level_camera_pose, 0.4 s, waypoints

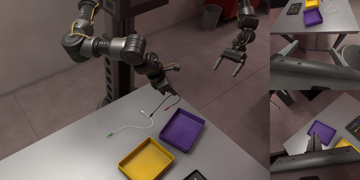R 185 737 719, 61 79 10, 15 1 -99, 2. L 495 846 984, -52 61 -61, -54 32 78, 110. Base. Camera 995, 2 71 70, 100 -3 0
R546684430561579510515501401002 L624712496448561439446532578110 B500500500

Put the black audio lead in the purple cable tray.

R565686424556577532550500413004 L624711496
